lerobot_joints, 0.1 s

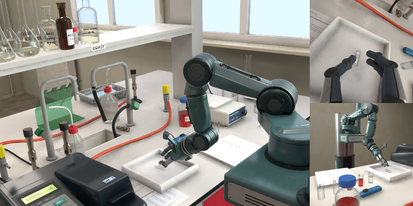R joints 45 -62 64 128 13 -66 69, 550 -27 58, 81 4 -58, 28 -90 34, 20, tips 0 -18 122, 10 17 123, -10 17 123. Torso joints 828. Camera -260 819 688, 66 -67 -33, -72 -69 -5
{"j1.pos": 44.6, "j2.pos": -61.7, "j3.pos": 63.7, "j4.pos": 127.7, "j5.pos": 13.0, "j6.pos": -65.5, "j7.pos": 68.7, "grip.pos": 19, "thumb_x.pos": 0.0, "thumb_y.pos": -17.8, "thumb_z.pos": 122.3, "index_x.pos": 9.7, "index_y.pos": 16.6, "index_z.pos": 123.1, "middle_x.pos": -9.7, "middle_y.pos": 16.5, "middle_z.pos": 123.1, "t1.pos": 827.9}

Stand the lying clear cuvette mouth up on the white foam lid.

{"j1.pos": 44.7, "j2.pos": -62.5, "j3.pos": 64.5, "j4.pos": 128.0, "j5.pos": 13.0, "j6.pos": -67.2, "j7.pos": 71.4, "grip.pos": 20, "thumb_x.pos": 0.0, "thumb_y.pos": -18.1, "thumb_z.pos": 122.4, "index_x.pos": 9.7, "index_y.pos": 17.3, "index_z.pos": 123.3, "middle_x.pos": -9.7, "middle_y.pos": 17.3, "middle_z.pos": 123.3, "t1.pos": 827.9}
